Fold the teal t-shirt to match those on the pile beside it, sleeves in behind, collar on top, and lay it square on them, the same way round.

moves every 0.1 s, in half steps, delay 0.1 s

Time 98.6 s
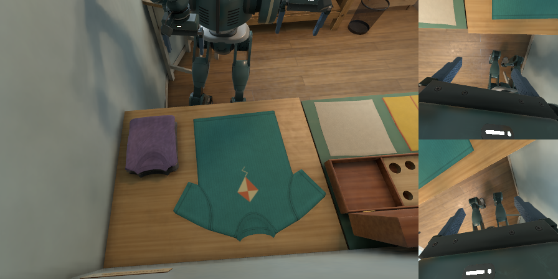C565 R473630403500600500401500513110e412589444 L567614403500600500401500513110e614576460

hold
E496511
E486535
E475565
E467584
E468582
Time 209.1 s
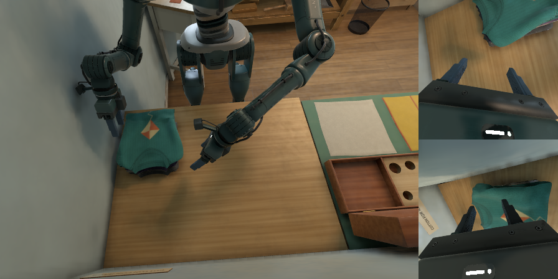C565 R415649333494591459490541591058e413642417 L485658308443582489532534589094e569602368

L499508454484522498503
L499506460486520498500
L500504466490516499500
L501504476492512499500
L500504486494508499500
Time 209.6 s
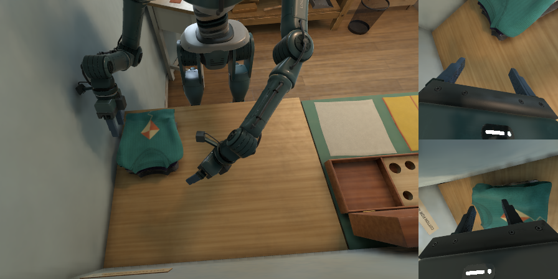C565 R415649333494591459490541591058e413642417 L484660297442581491548543577098e554600366

L501502492
hold
hold
hold
L504502504502498502500
L507504509504496504493
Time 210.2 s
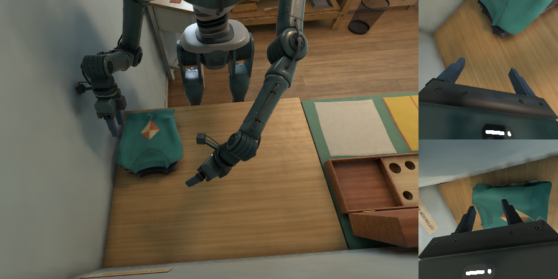C565 R415649333494591459490541591058e413642417 L484660296442581491550544575098e549599366

L509508511507494507500
L506512517511490509485
L502514522515488512500
L501516524517486514488e531520510
L499518526518484516500
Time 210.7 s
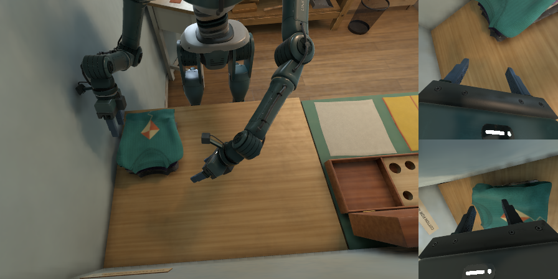C565 R415649333494591459490541591058e413642417 L486663300437577493541541582083e556604368

L497520530520482518485
L492520531520482518500
L490520533522482519485
L488520533522480521500
L486522531522480521486
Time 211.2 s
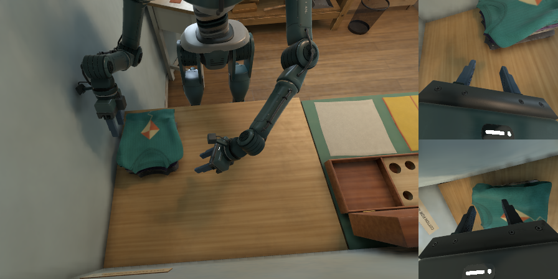C565 R415649333494591459490541591058e413642417 L485668308426567495520529594050e564612372

L485522528522482519500
L483518526520482518488
L483518526518484516500
L483516522519486514493
L484514518515488512500
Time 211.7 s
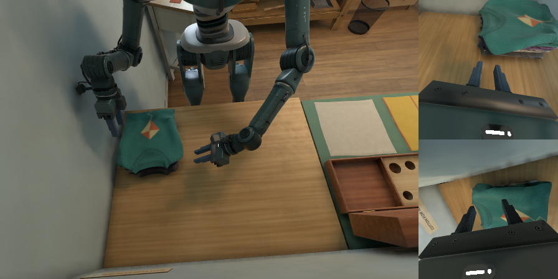C565 R415649333494591459490541591058e413642417 L480673316416554493499511599026e566622379

L484512514511490511500
L485508510509492509500
L485504506506494505500
hold
L498502502500500500497
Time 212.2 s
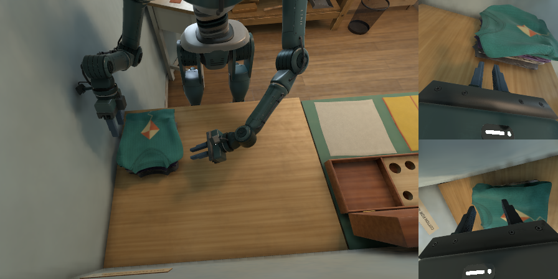C565 R415649333494591459490541591058e413642417 L476676319412547490489500599020e565626383

L500502500500500500497
hold
hold
hold
L487496505
L473494507
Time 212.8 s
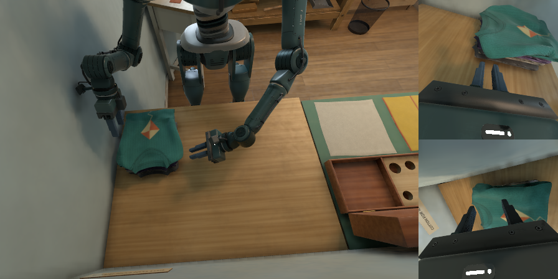C565 R415649333494591459490541591058e413642417 L476676319412547490489500599017e564626383

L467492508e487494492
L469494509
L473492507
L477494503
L482494502
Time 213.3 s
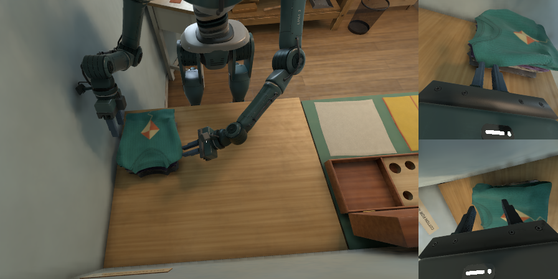C565 R415649333494591459490541591058e413642417 L468675321412547490489500599017e561626382

L481494504
L483492504
L485490504
L485488504
L483490504
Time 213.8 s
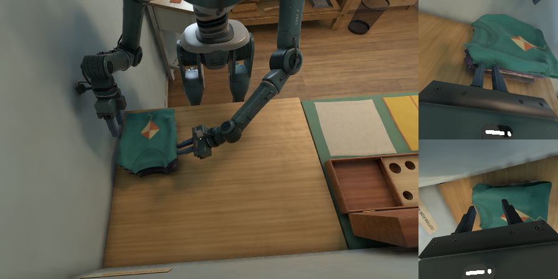C565 R415649333494591459490541591058e413642417 L463672322412547490489501599017e559625382

L483492504
L481496506
L479498506
L479498506
L481498504
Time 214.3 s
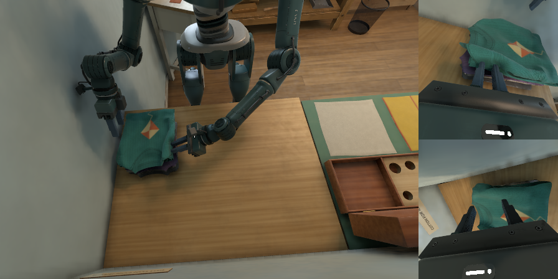C565 R415649333494591459490541591058e413642417 L458671324412547490489500599017e556624381

L483500504
L483500504
L483500504
L483500504
L483500504
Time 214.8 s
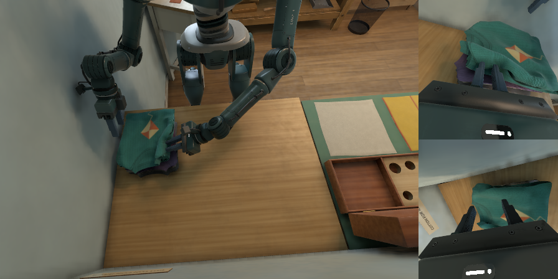C565 R415649333494591459490541591058e413642417 L453670325412547490489500599017e553624381

L490500503
hold
hold
hold
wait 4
L506498499
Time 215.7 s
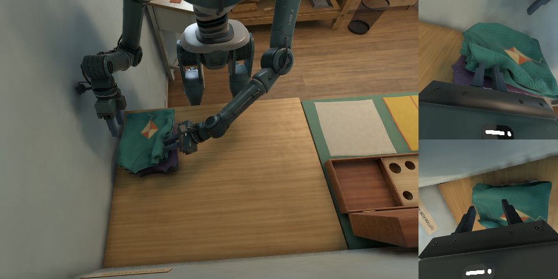C565 R415649333494591459490541591058e413642417 L451670325412547490489500599017e551624381

L510496497
L513496495
L515494496e517496494
L517494496e519496494
L519496496e517498496
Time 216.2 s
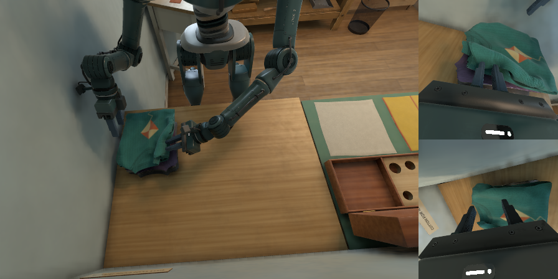C565 R415649333494591459490541591058e413642417 L454669324412547490489501599017e554624381

L516498498
L517498496
L519498496
L519498496
L523500497
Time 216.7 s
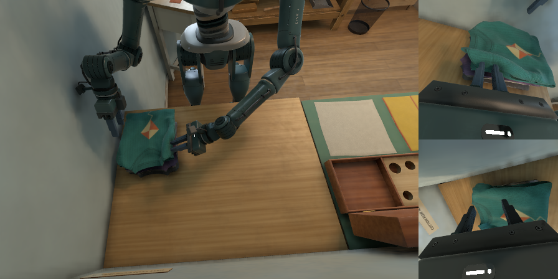C565 R415649333494591459490541591058e413642417 L459668323412547490489501599017e559623380

L529500495
L531498493
L531498493
L529498495
L529498495
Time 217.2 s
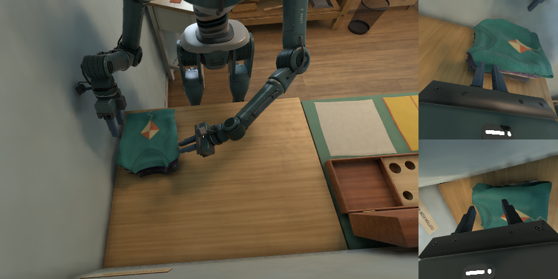C565 R415649333494591459490541591058e413642417 L467668322412547490489500599017e564624381

L519500496
hold
hold
hold
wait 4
R495506491501502506495
